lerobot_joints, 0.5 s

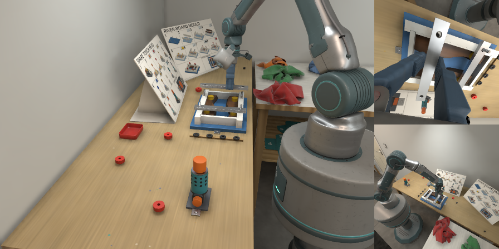R joints 57 33 101 5 50 -57, 336 -435 104, 0 11 -99, 5 99 11, 25. Torso joints 165. Base. Camera 355 831 598, 12 -87 -48, -99 -13 0
{"j1.pos": 56.6, "j2.pos": 33.4, "j3.pos": 101.3, "j4.pos": 4.8, "j5.pos": 50.5, "j6.pos": -56.8, "grip.pos": 28, "t1.pos": 164.9, "forward.pos": 0.0, "left.pos": 0.0, "turn_left.pos": 0.0}

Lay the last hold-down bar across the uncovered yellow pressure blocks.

{"j1.pos": 56.6, "j2.pos": 33.8, "j3.pos": 101.7, "j4.pos": 5.1, "j5.pos": 49.4, "j6.pos": -56.8, "grip.pos": 1, "t1.pos": 165.0, "forward.pos": 0.0, "left.pos": 0.1, "turn_left.pos": 0.0}
